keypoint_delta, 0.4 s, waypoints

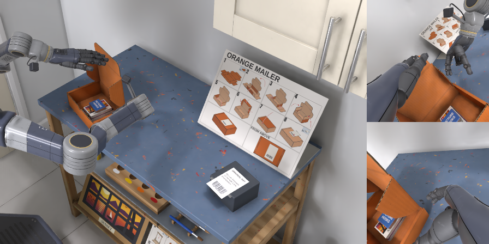R -207 1153 1330, -66 66 36, 62 21 76, 92, tips 15 -7 125, 24 100 126, 6 100 126, -10 40 66, -21 39 60. L -358 1047 1372, 35 94 8, -92 35 -19, 29, tips 55 -104 75, 27 -143 97, 4 -153 102, -18 -145 97, -39 -123 85. Base. Camera 2039, 0 68 74, 100 0 0

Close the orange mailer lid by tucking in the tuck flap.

R496492519507503463486520461t500500500i500500499m500500500r500500500l500500500 L520487498504499503509493510t501500500i500499499m500500500r501500501 B500500500
